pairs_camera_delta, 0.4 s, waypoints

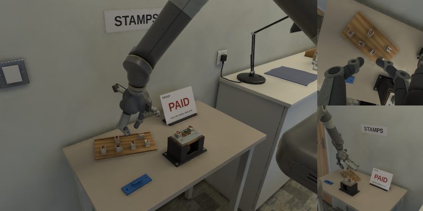R -101 84 849, -16 77 62, 59 -43 69, 31, tips 0 -29 176, 30 124 157, 0 26 178, -30 125 157. Base. Camera 599, 2 -88 -47

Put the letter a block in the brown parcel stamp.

position x=-56 y=+26 z=+15 rotation rx=-1.7 ry=+19.2 rz=+7.3 grip=-1 thumb thumb_x=+0 thumb_y=+0 thumb_z=+1 index index_x=+0 index_y=+0 index_z=+0 middle middle_x=+0 middle_y=+0 middle_z=+0 ring ring_x=+0 ring_y=+0 ring_z=+0
